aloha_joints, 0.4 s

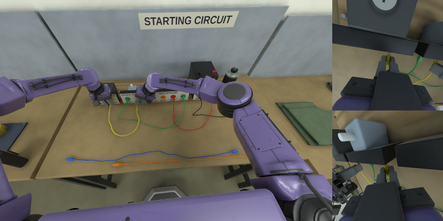R joints 94 4 68 59 -40 -51 57, 607 114 943, 11 56 -82, -3 -83 -56, 13. L joints 117 36 39 78 -37 -66 41, 611 273 943, 10 -10 -99, -1 -99 10, 13. Torso joints 779. Base. Head -5 53. Camera 125 -7 1487, 60 -6 -80, -9 -100 0
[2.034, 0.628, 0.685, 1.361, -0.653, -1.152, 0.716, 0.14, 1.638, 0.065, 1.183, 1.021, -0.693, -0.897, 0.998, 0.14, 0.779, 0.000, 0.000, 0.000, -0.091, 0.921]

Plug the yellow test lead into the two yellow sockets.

[2.022, 0.622, 0.691, 1.345, -0.649, -1.151, 0.698, 0.00, 1.619, 0.060, 1.196, 0.993, -0.683, -0.907, 0.968, 0.00, 0.779, 0.000, 0.000, 0.000, -0.091, 0.920]
